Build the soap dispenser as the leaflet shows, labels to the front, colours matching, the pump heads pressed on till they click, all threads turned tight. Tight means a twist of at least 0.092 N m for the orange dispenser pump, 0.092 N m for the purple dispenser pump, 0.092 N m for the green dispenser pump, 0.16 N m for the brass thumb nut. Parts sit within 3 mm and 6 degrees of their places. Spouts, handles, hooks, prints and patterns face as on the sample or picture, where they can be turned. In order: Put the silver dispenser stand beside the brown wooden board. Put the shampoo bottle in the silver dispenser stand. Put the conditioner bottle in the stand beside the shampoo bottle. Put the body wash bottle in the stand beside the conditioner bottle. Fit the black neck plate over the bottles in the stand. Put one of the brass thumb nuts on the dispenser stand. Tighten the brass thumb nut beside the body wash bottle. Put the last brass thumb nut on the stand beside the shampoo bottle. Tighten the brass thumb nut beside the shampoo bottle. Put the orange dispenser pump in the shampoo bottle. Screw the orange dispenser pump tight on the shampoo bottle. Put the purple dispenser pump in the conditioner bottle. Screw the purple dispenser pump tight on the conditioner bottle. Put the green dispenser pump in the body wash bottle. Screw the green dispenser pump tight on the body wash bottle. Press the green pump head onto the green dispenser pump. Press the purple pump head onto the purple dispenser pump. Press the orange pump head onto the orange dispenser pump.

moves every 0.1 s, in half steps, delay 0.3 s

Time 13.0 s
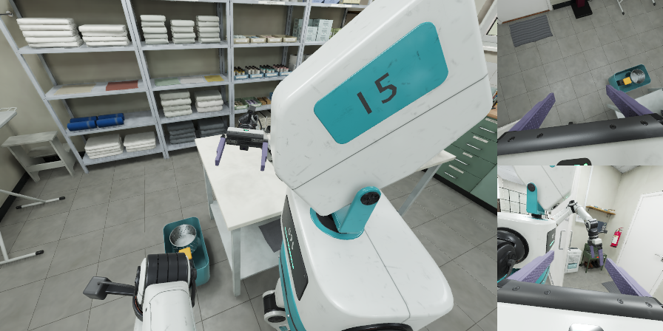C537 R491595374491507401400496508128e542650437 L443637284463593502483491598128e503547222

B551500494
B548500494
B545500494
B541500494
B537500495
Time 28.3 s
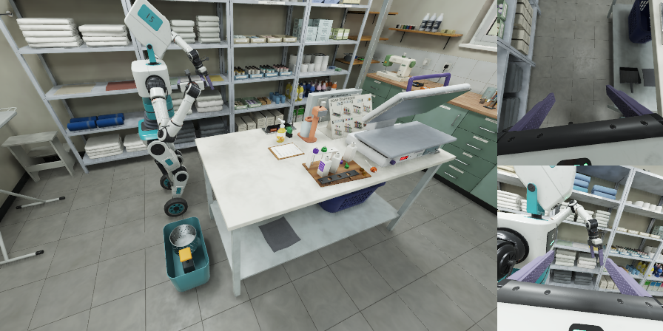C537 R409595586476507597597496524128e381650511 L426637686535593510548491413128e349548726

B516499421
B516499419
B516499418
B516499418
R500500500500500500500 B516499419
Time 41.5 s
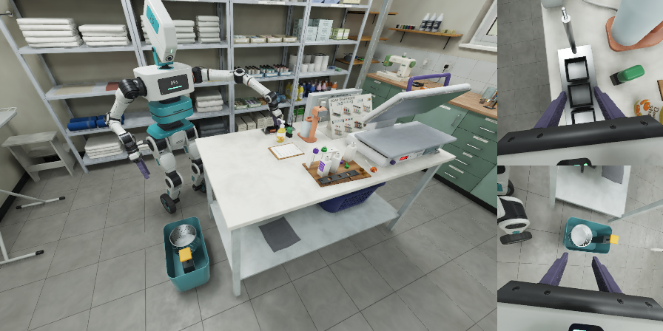C537 R344722504532593481535469412059e273658574 L563685612532594513538500407069e485601648

L500498500499500498490
L500498500500500500490
L500498500500500500490
hold
hold
hold
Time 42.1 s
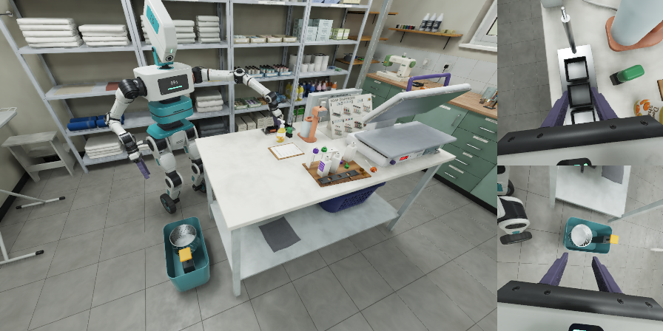C537 R344722504532593481535469412059e273658574 L562685612532594513538500407054e485601648

hold
L500494500
L500490500
L500482500
L500474500
L501470497
L501472497
L499472498
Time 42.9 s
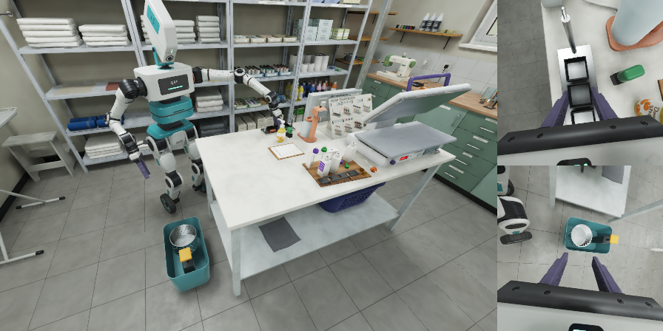C537 R344722504532593481535470412059e273658574 L563683612531594513538501407054e485600649

hold
L496486497
L497490499501500497500
hold
hold
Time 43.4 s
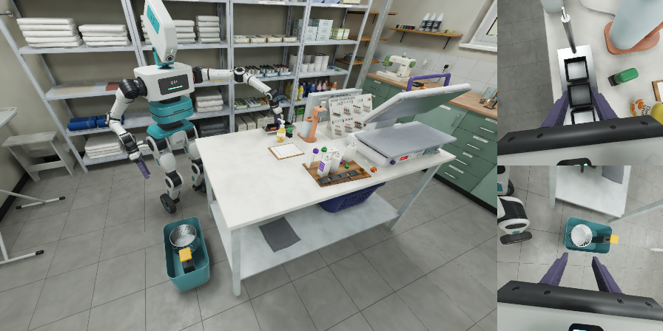C537 R344722504532593481535470412059e273658574 L563680612531594513538500407054e485598649

hold
hold
L496488497
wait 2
L497488499
hold
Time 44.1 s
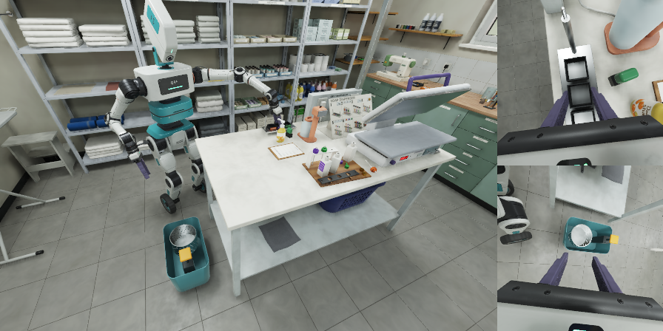C537 R344722504532593481535470412059e273658574 L563680612532594513538500407054e485598650

hold
L489484497
L483480493
L474474489e497476515
L465468485500502500500e496470518
L453464480500504500500
L445462475500506500500
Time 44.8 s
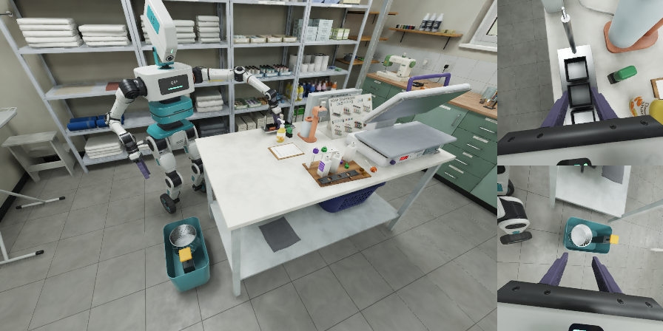C537 R344722504532593481535470412059e273658574 L559678610532594513538500407054e485596652

L438462470500508500500
L431462469500510500500
L430460468500512500500
L432460467500514500500
L432462467500518500500
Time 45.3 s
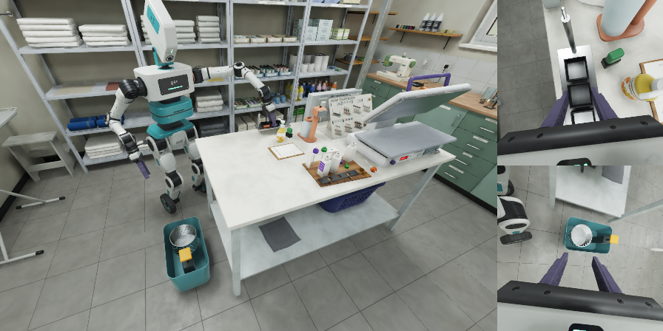C537 R344722504532593481535470412059e273658574 L544671604533594511531501405054e483589658

L433462469500522500500
L435462469500526500500
L434464468500528500500e494482510
L434464468500528500500e495482507
L434464468500528500500e495484507
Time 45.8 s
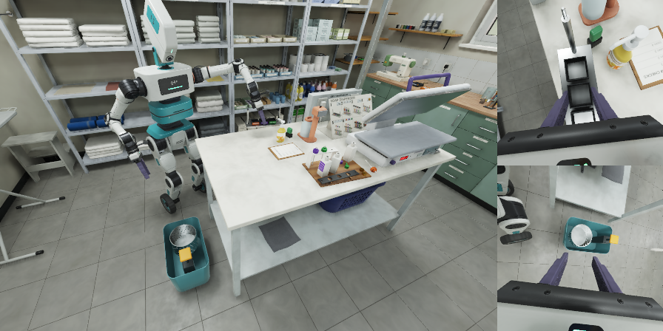C537 R344722504532593481535470412059e273658574 L526663595534594505513501401054e482585663

L435464469500528500500e496484505
L434466470500530500500e496484500
L434466468500530500500e496484497
L434466468500528500500e497484495
L435466469499526498500e496482493
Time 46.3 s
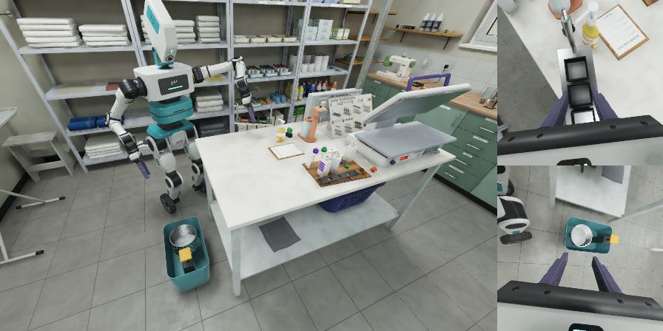C537 R344722504532593481535470412059e273658574 L510657587534594497487501401054e481581664

L435468472499528498500e496484493
L434470470500528500500e497482490
L436470471500528500500e496482484
L435470469500528500500e497482481
L435470472500528500500e497482481
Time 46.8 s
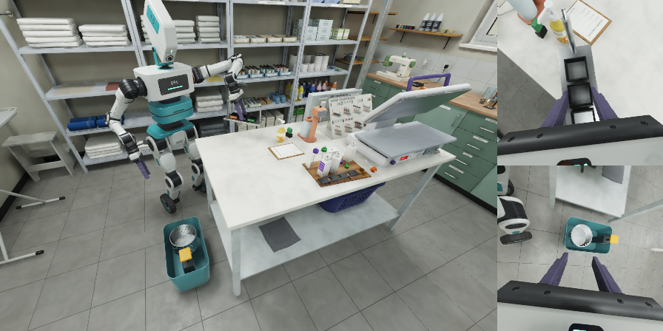C537 R344722504532593481535470412059e273658574 L492650579532594487460501408054e480577661

L437470473498526501500e495480482
L441472475498524501500e494482481
L452476479499520498500e497486481
L467480486499514498500e497490486
L483486493e497494495
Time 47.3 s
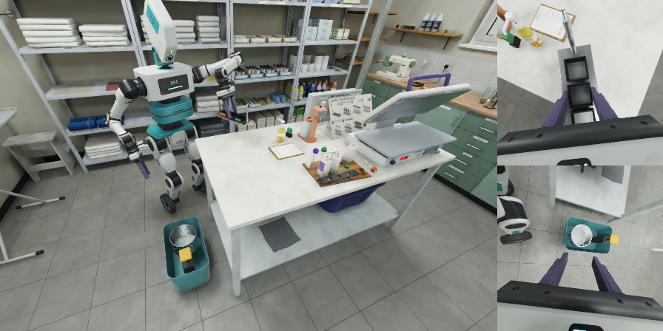C537 R344722504532593481535470412059e273658574 L475644571526594479437500422054e479573656

Le498496501
hold
hold
hold
hold
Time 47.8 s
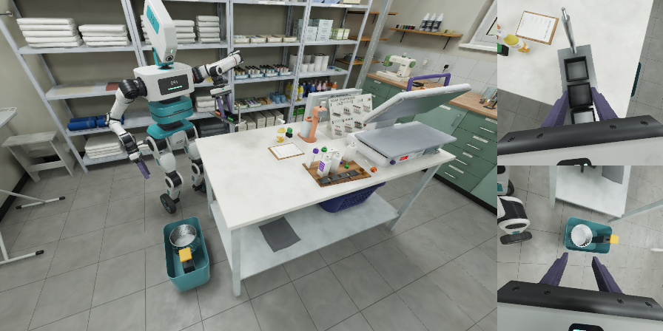C537 R344722504532593481535470412059e273658574 L469642568525594477431501428054e479572653

L498492501
hold
L499492503
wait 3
B500500499
B499500495
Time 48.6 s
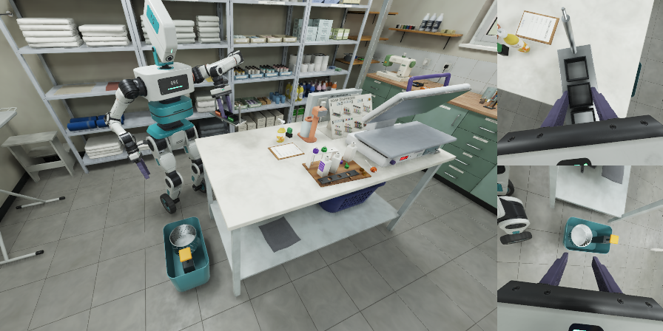C537 R344722504532593481535470412059e273658574 L469642568525594477431501428054e479572654

B497500489
B496500483
B495500477
L497492499 B494500471
B492500465
L496490500499502498500 B491500460
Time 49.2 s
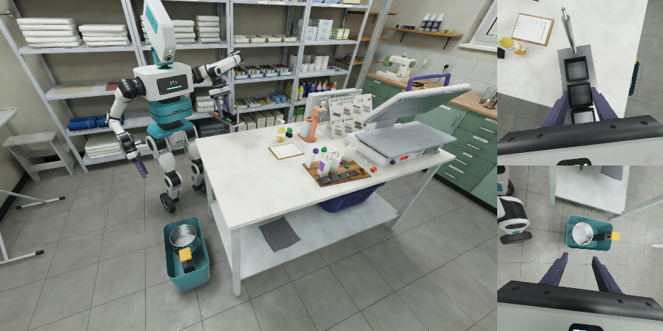C537 R337722506531593479531470410059e270658579 L465642564524594476427500431054e480572648

B490501455
R498500501 B489501451
B488501446
L498490501 B487500441
R498500501 B486501437
